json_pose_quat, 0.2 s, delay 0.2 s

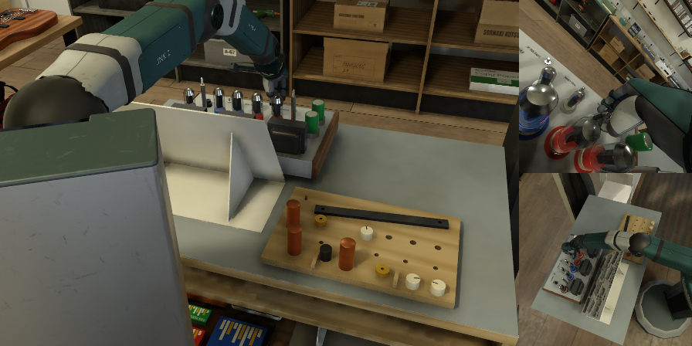R 707 -403 110, 1 -1 -100, 84 -54 1, 11, tips 13 34 123, 23 59 124, 5 61 124. Base. Camera -492 -138 767, 80 -14 -59, -20 -98 -3
{"arm": {"position": [0.707, -0.403, 0.110], "rotation": [0.006, 0.878, 0.478, 0.003], "gripper": 0.011, "thumb": [0.013, 0.034, 0.123], "index": [0.023, 0.059, 0.124], "middle": [0.005, 0.061, 0.124]}, "base": [0.000, 0.000, 0.000]}

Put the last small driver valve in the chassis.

{"arm": {"position": [0.707, -0.401, 0.102], "rotation": [0.001, 0.878, 0.478, -0.001], "gripper": 0.000, "thumb": [0.019, 0.065, 0.109], "index": [0.021, 0.044, 0.118], "middle": [0.005, 0.047, 0.118]}, "base": [0.000, 0.000, 0.001]}
